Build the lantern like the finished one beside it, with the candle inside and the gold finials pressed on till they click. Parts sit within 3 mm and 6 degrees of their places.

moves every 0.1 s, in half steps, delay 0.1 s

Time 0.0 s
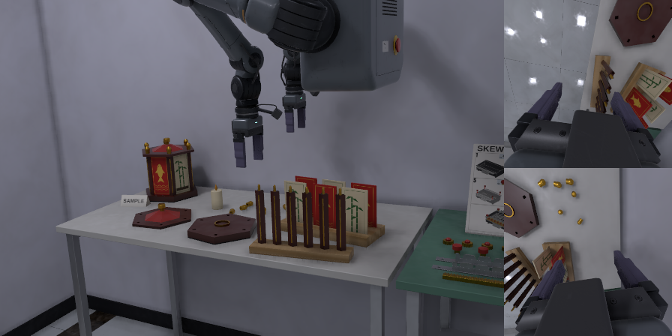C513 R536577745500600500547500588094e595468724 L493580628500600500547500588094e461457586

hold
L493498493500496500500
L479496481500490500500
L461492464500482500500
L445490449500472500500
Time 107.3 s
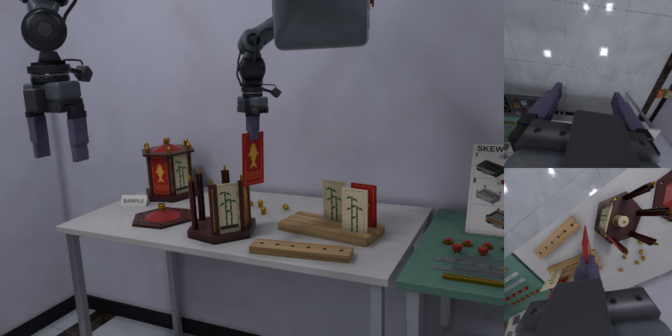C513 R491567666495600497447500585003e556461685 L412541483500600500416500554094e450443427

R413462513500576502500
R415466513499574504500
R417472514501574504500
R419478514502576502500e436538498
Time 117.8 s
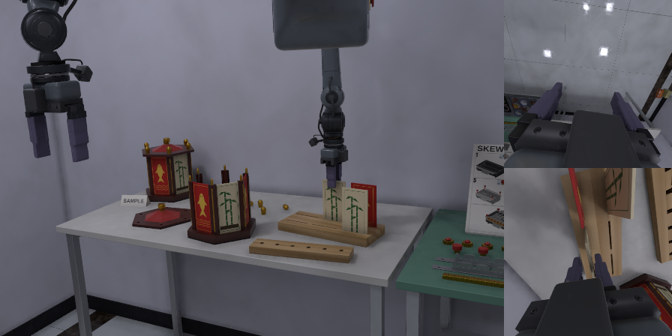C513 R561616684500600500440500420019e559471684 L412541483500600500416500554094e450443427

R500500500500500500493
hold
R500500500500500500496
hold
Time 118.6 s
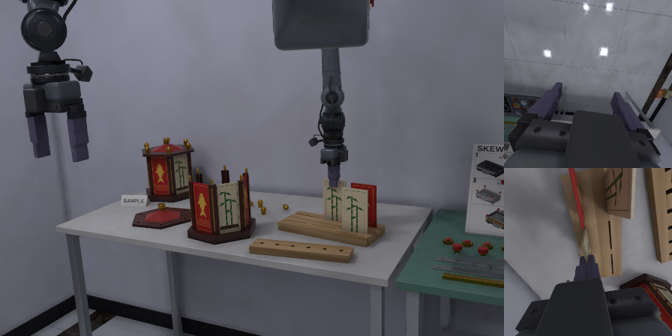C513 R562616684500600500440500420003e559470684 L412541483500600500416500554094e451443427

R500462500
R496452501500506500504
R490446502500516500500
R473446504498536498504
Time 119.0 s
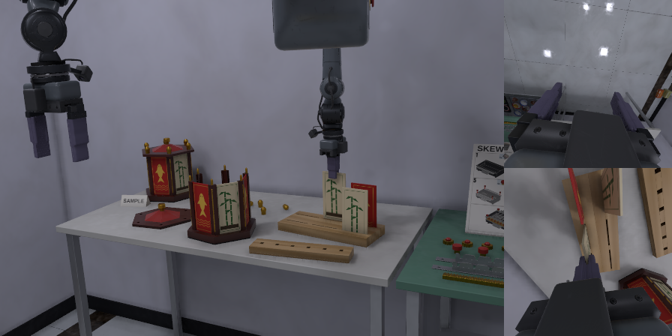C513 R560606684500600500435500424004e563460683 L412541483500600500416500554094e451443427

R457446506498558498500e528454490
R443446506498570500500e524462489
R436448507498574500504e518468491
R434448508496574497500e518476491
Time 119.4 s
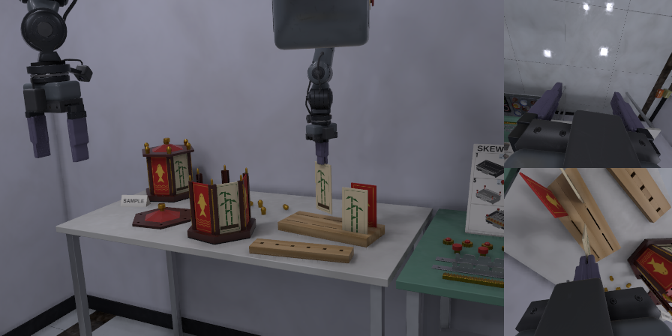C513 R549594685500600499406500465003e568451681 L412541483500600500416500554094e450443427

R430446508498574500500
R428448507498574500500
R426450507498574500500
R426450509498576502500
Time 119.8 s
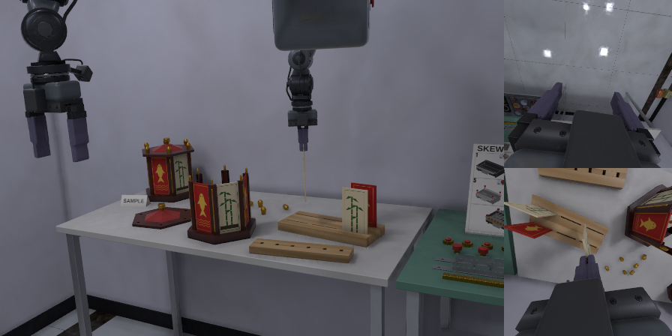C513 R533582687499600497402500521003e571448679 L412541483500600500416500554094e451443427

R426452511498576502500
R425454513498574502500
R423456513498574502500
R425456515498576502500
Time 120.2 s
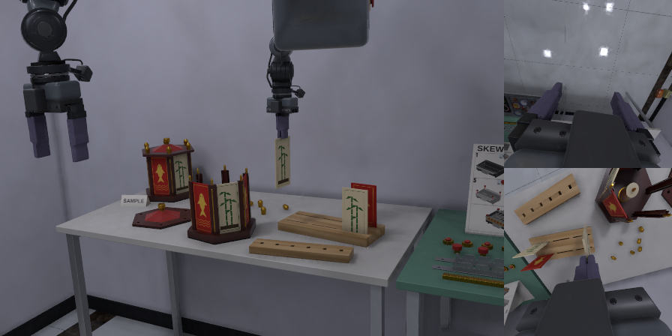C513 R516571689496600497430500571003e571449680 L412541483500600500416500554094e451443427

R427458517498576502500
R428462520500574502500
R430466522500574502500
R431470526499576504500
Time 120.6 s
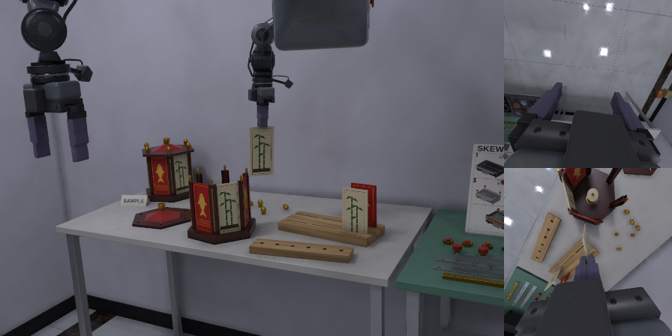C513 R500562694493600499480500598003e566454682 L412541483500600500416500554094e451443427

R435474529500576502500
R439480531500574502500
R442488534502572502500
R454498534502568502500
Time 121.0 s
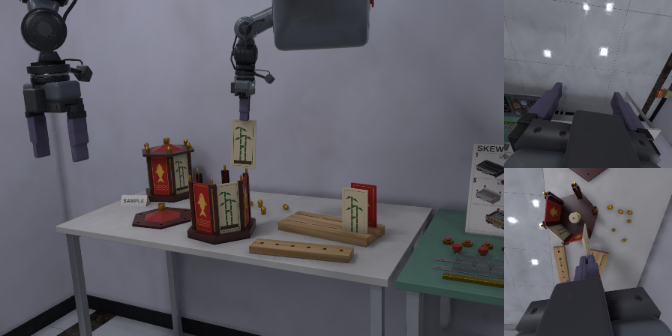C513 R486558701492600503536500593003e558460684 L412541483500600500416500554094e451443427

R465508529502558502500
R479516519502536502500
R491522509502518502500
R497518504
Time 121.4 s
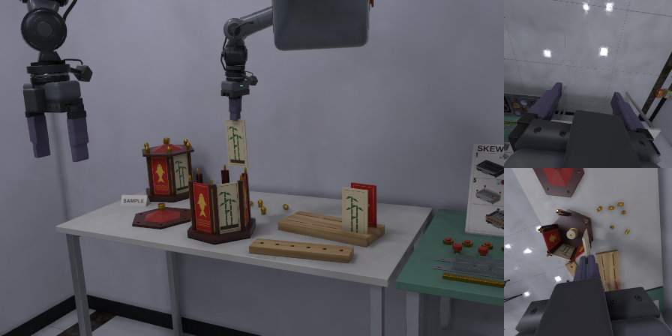C513 R480559705493600506563500578004e552464685 L412541483500600500416500554094e451443427

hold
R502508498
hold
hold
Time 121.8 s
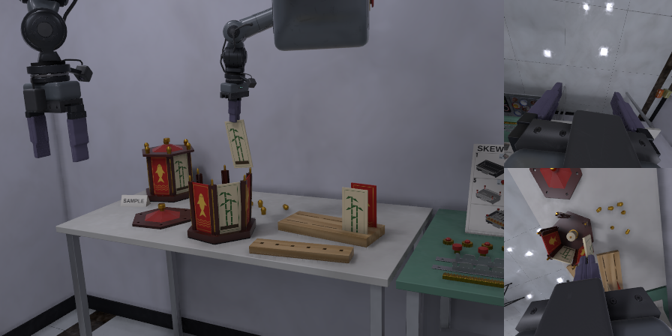C513 R480560706493599507564500577003e552464685 L412541483500600500416500554094e451443427

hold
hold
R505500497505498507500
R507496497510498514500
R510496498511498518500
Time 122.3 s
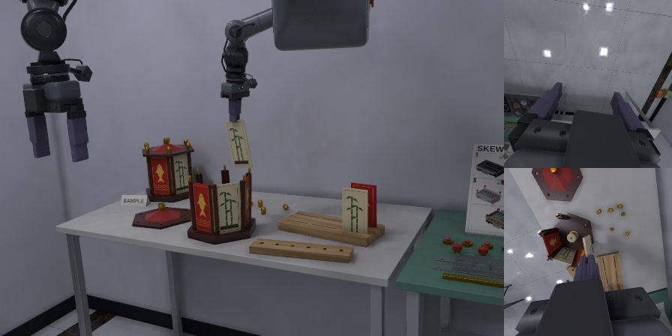C513 R481560705488599510563500577003e555462685 L412541483500600500416500554094e451443427

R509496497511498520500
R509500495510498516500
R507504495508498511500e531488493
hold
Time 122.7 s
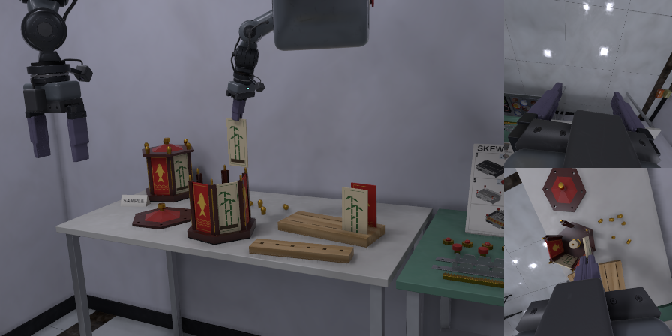C513 R482559705477596517563501578003e563457683 L412541483500600500416500554094e451443427

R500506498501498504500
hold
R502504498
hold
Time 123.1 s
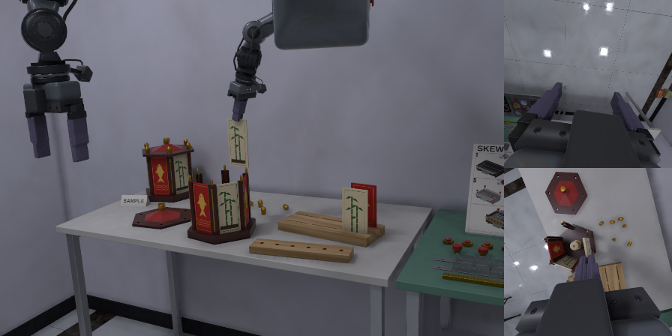C513 R482559705475595518562502578003e564457683 L412541483500600500416500554094e450443427

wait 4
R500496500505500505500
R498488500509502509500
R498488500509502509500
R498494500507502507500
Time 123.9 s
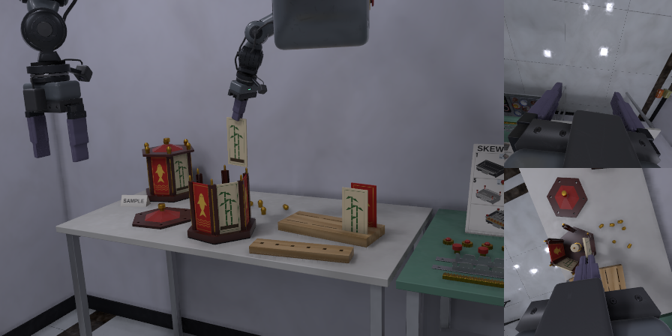C513 R482557705471593522563501578003e567455682 L412541483500600500416500554094e450443427

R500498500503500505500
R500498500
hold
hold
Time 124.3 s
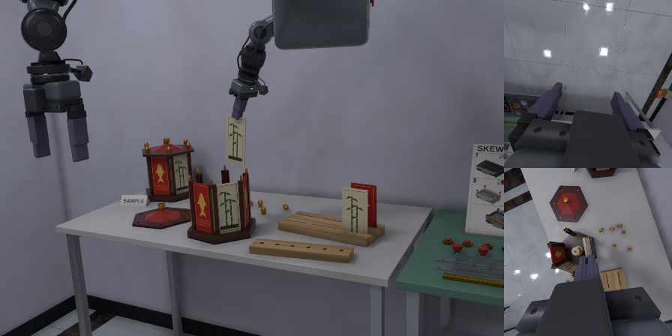C513 R482557705468592524563501577003e568454681 L412541483500600500416500554094e450443427

hold
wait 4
R498508502
R496518501502500500500
R498526502
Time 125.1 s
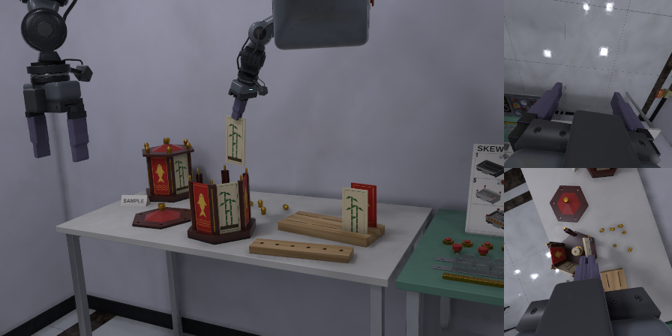C513 R481559705468592525563501578003e567455682 L412541483500600500416500554094e450443427

R500530502
R500526500
R500518498
R504510499
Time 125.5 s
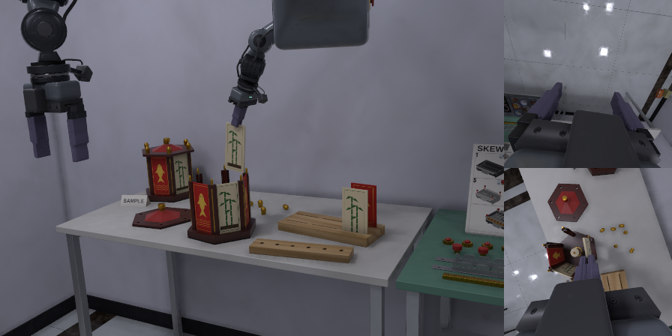C513 R481564705468591525563501578003e565457683 L412541483500600500416500554094e450443427

hold
R495504503497500495500
R488508510493500491500
R484512512492500489500
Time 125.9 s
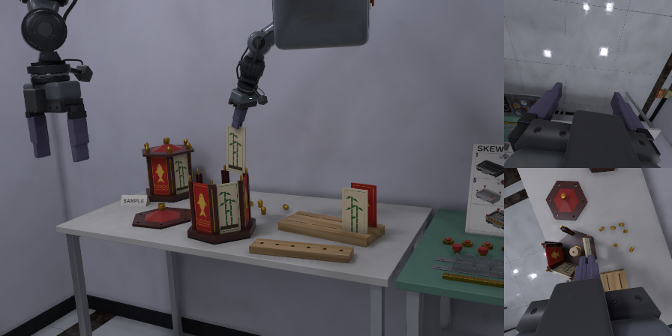C513 R480566706471593523563501578003e562458683 L412541483500600500416500554094e450443427

R486514512492500489500
R491516507
R495514503
R500510500
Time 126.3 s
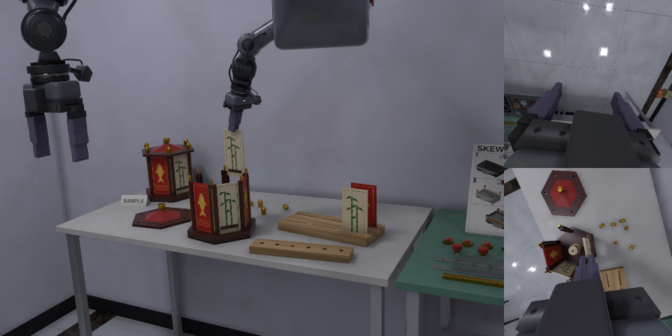C513 R478569707476595519563500578003e557462685 L412541483500600500416500554094e450443427

hold
hold
hold
R500518502
R500538502
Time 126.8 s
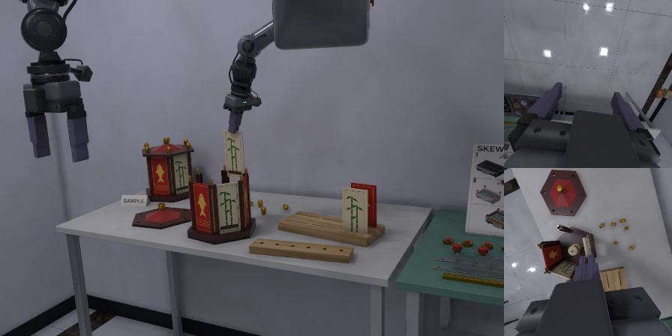C513 R478570708476595519563500578003e556463685 L412541483500600500416500554094e450443427

R500558498
R500572500
R500578500
R500580500
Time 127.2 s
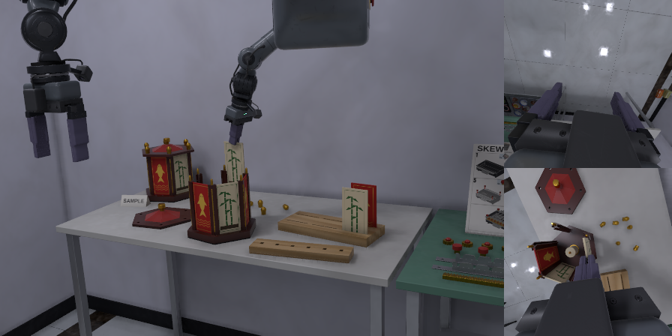C513 R478584708476595519563500578003e550469685 L412541483500600500416500554094e450443427

R500578500
R500574500
R500558500
R500542500
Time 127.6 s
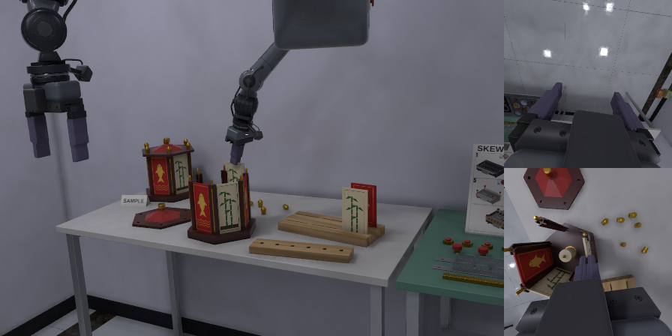C513 R478601708476595519563500578003e543479684 L412541483500600500416500554094e450443427

R502530500
R502520500
R500510500
hold
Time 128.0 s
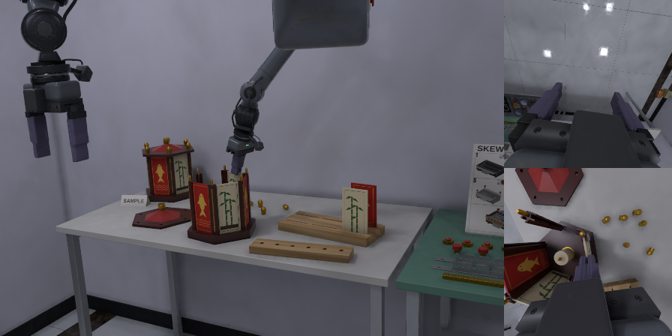C513 R478606708476595519563500578003e541481684 L412541483500600500416500554094e450443427

hold
R500506500500500500523
hold
hold
hold
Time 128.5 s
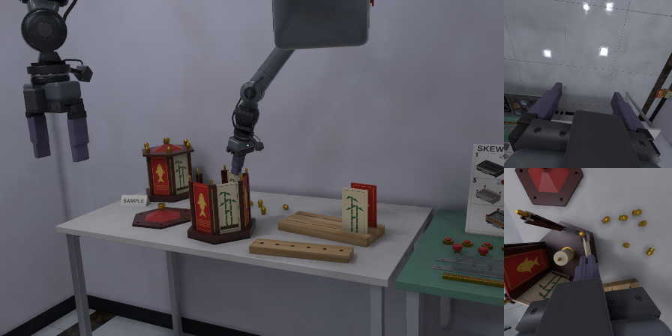C513 R478607708476595519563500578017e541482683 L412541483500600500416500554094e450443427

R498500500
hold
R500494500
R500480500
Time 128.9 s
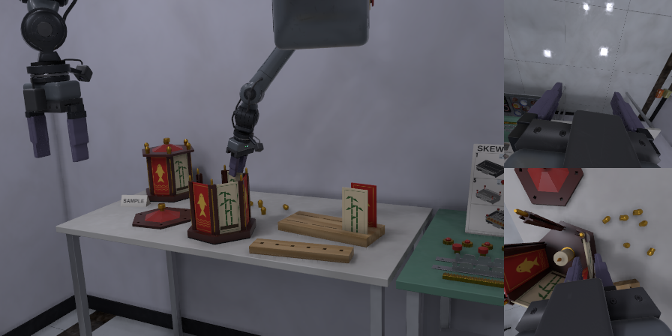C513 R478607708476595519563500578026e541482684 L412541483500600500416500554094e450443427

R502460498
R515442492498500498500
R535436481497500495500
R560454467495500495500
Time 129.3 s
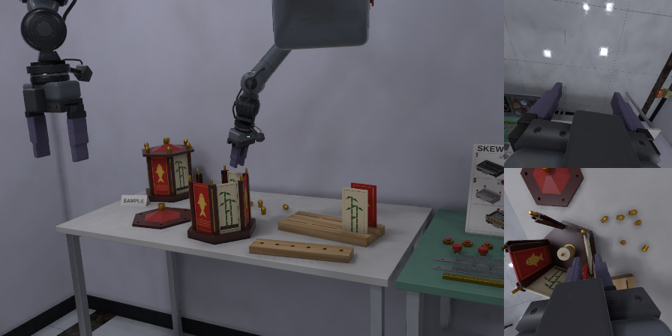C513 R482595706477596518563500578026e548473685 L412541483500600500416500554094e450443427

R582478454495498493500
R593494447495498493500
R593498447495500493500
R593502447493498493500
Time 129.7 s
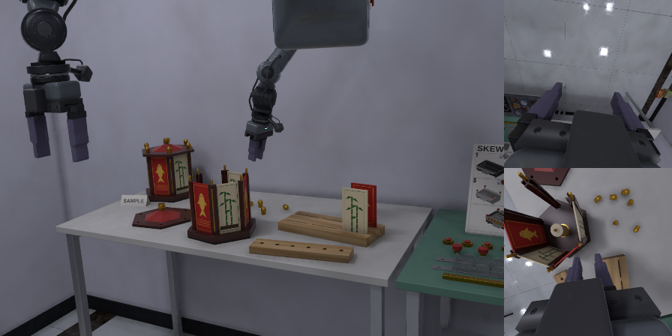C513 R501592695482597515563500578026e558463684 L412541483500600500416500554094e450443427

R593506445493498493500
R593508447495500493500e531476493
R593508447495498495500
R591508447495498495500
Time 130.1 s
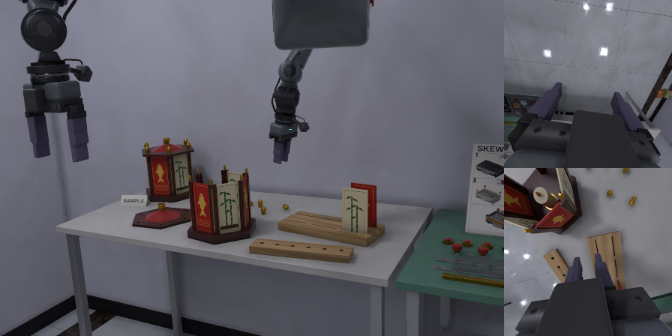C513 R522594683486599510562500579026e565457682 L412541482500600500416500554094e450443427

R593510447495498493500
R593512447495498493500
R593514447495500493500
R593514449495500493500
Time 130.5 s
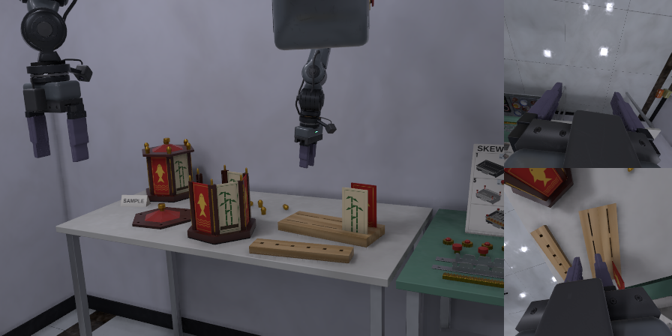C513 R543596671492599506561500579026e567454682 L412541483500600500416500554094e450443427

R591516447495498493500
R591518447495498493500
R589522449495498493500
R582528456495498493500
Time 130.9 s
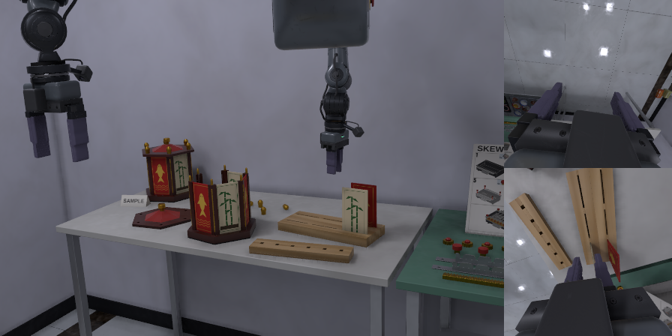C513 R563600660497600503560500580026e565458683 L412541483500600500416500554094e450443427

R568532462495500493500
R544530474
R520524489
R507514497
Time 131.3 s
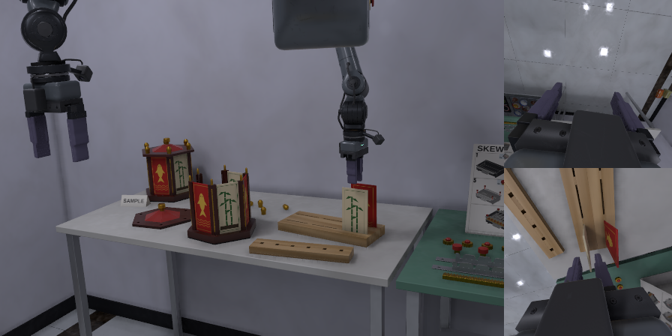C513 R574607654500600500560500580026e562468683 L412541483500600500416500554094e450443427

hold
R500500500
hold
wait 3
R494510499498500500500
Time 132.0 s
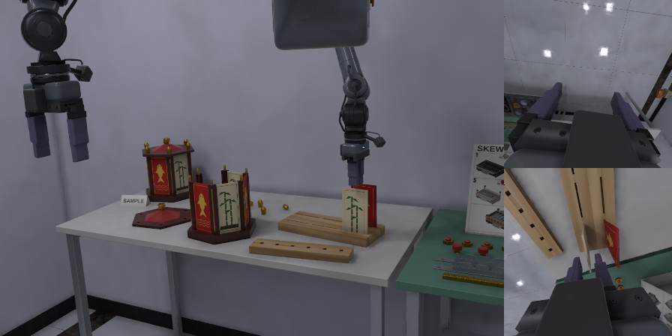C513 R574607654500600501560500580026e562468683 L412541483500600500416500554094e450443427

R488520496
R490530497
R498536500
R500532500
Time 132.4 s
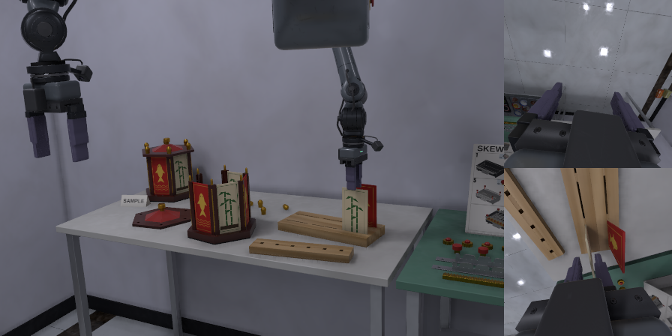C513 R572612653500600500560500580026e560474683 L412541483500600500416500554094e450443427

R500520500
R500508500
hold
R500500500
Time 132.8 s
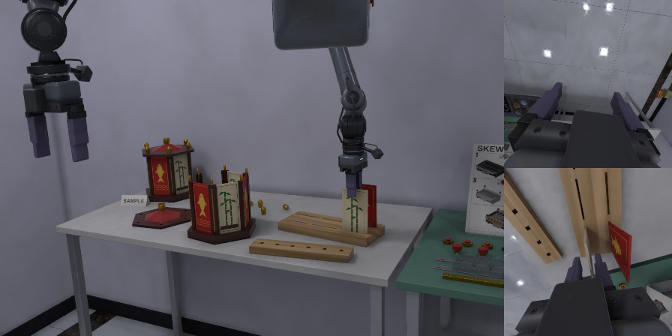C513 R572616653500600500560500580026e559477683 L412541483500600500416500554094e450443427

hold
R500500500500500500493
hold
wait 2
R500500500500500500493
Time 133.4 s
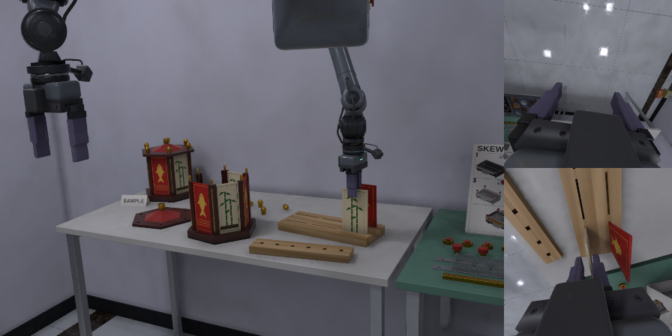C513 R572616653500600500560500580019e559477683 L412541483500600500416500554094e450443427

hold
R500500500500500500496
hold
R500500500500500500497
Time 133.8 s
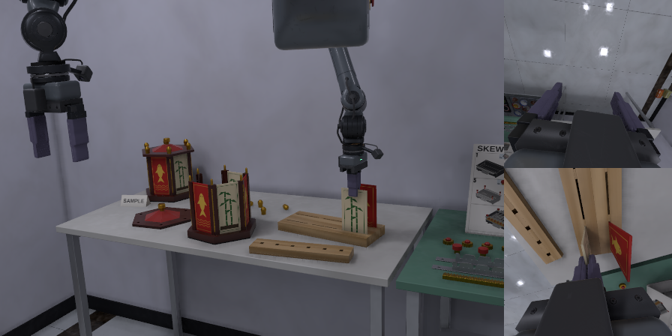C513 R572616653500600500560500580006e559477683 L412541483500600500416500554094e450443427

hold
R500498500
R500482500
R500462502
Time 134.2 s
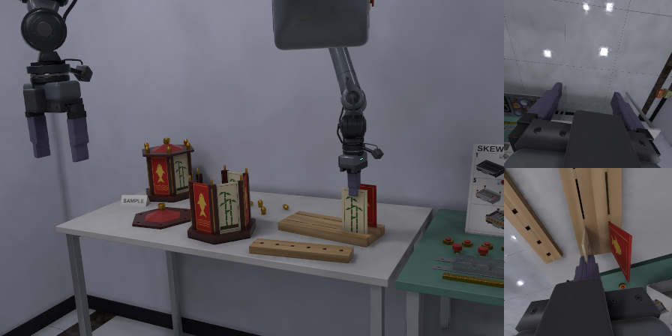C513 R573615653500600500560500580003e559476683 L412541482500600500416500554094e450443427

R498446502
R494436501500498500500
R481424507500488500500
R465416515500478500500
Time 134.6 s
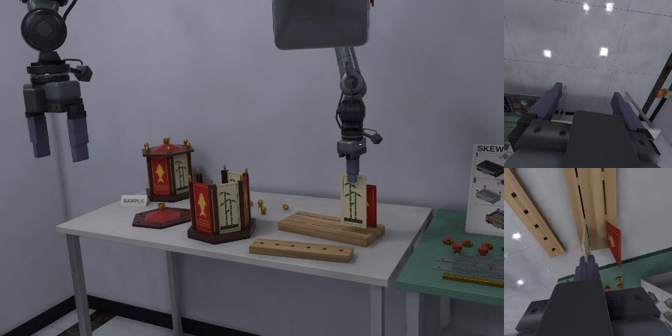C513 R570600654500600500557500582003e564460683 L412541482500600500416500554094e450443427

R446420524500468502500
R431430530500462502500
R422440535500460502500
R417446538500460502500
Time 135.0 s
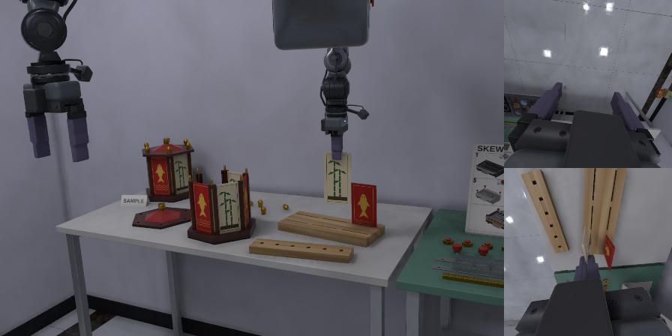C513 R556584660499600500532500595003e569441679 L412541483500600500416500554094e450443427

R413454540500460502500
R411460539500460500500
R409462541500460500500
R407464543500460502500
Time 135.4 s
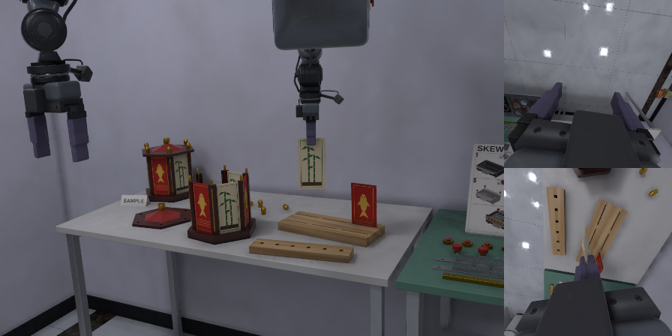C513 R536574669498600499501501600003e569436677 L412541483500600500416500554094e450443427

R409468541500460502500
R407472539500460502500
R405472538500460502500
R405472538500460502500
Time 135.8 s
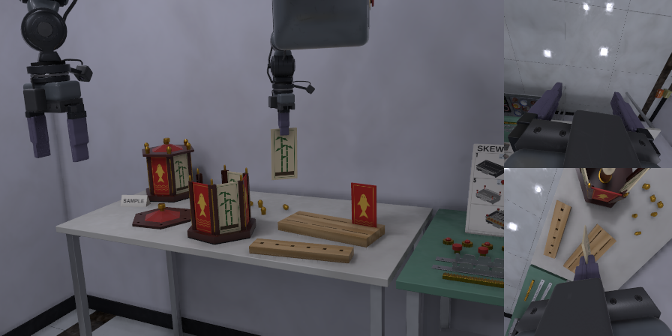C513 R515567678497600498470501595003e566441680 L412541483500600500416500554094e450443427

R405474538500460502500
R404478536500460502500
R402478534500460502500
R402480536500460502500
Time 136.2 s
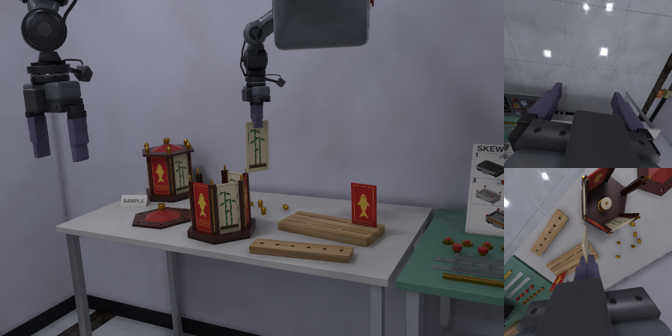C513 R494562686497600497442501581003e559453684 L412541483500600500416500554094e450443427

R402482534500458502500
R404484530500460502500
R418488522500466500500e431574500
R433492516500470500500e436550496
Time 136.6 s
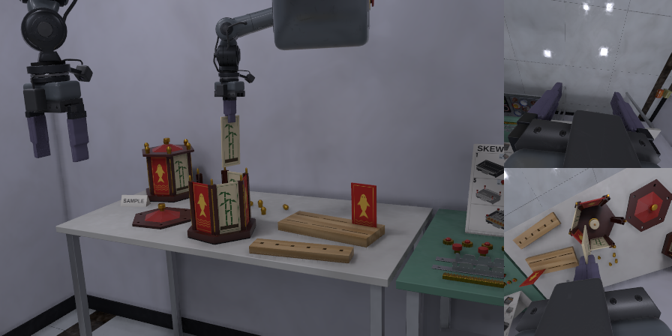C513 R473558692497600494421501561003e545472685 L412541483500600500416500554094e450443427

R439494515500472500500e436522496
R437498513500472500500e430508496
R425496513500468502500e422496492
R423500513500464502500e413492489
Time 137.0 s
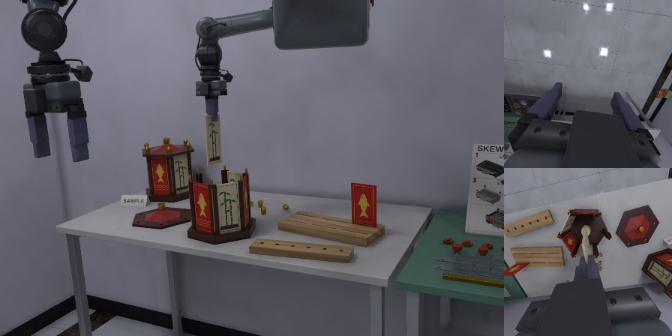C513 R458557695498600493409501541003e528475684 L412541483500600500416500554094e450443427

R424506511500462502500e410492482
R432514506500464500500e419492476
R455518501500476500500e442496481
R478518501500490500500e472500488
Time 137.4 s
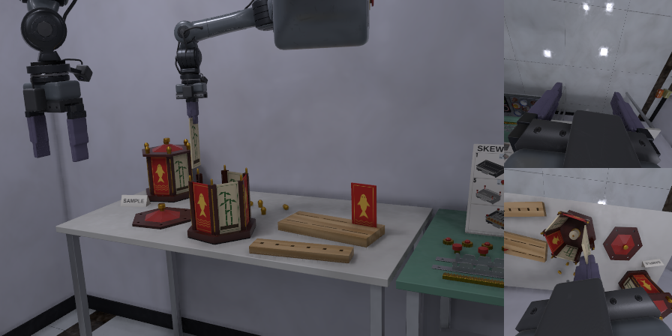C513 R444560697500600492401501517003e511474679 L412541482500600500416500554094e450443427

R494512501
R498504500
hold
hold
R500500500500498500500
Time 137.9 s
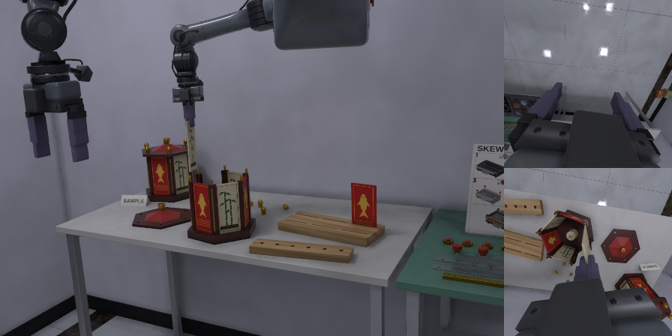C513 R443561697500600492401501516003e509474679 L412541483500600500416500554094e450443427

hold
hold
R503506505498502502500
R505512507497502504500
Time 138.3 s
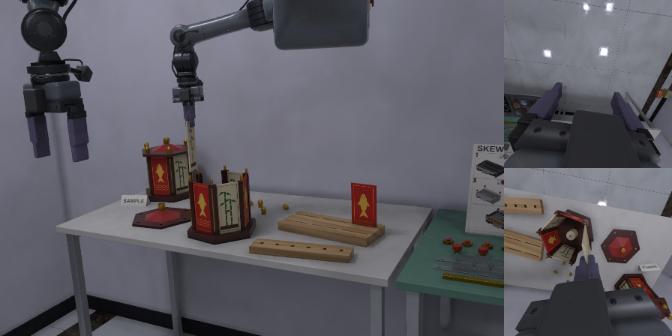C513 R443562697500600492401501515003e509474679 L412541483500600500416500554094e450443427

R503522505e500498502
R500528502e494494499
R500524500e494498499
R502518500e496500499
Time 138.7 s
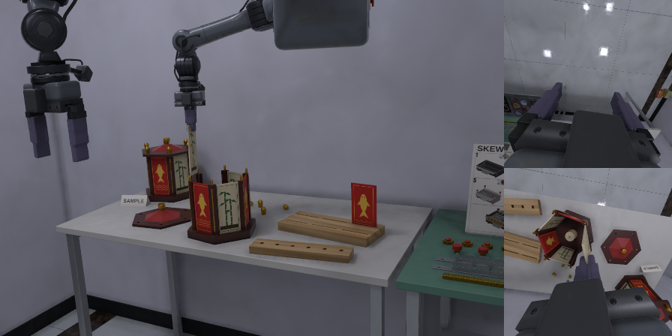C513 R444567698498600491401500516003e509474679 L412541482500600500416500554094e450443427

R500510502
R499504504
R501504496504500499500
R498508488510500498500
